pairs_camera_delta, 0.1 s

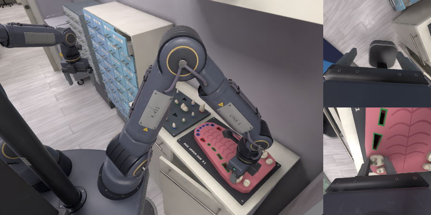R 268 240 657, 4 75 66, 81 -42 41, 38. L -387 -121 912, 4 75 66, 99 4 -11, 110. Base. Camera 1454, -4 -75 -66

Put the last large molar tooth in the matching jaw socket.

R: position x=-1 y=+3 z=+4 rotation rx=+0.1 ry=+0.0 rz=+0.0 grip=-37 | L: position x=+0 y=+0 z=+0 rotation rx=+0.0 ry=+0.0 rz=+0.0 | base forward=+0 left=+0 turn_left=+0.0
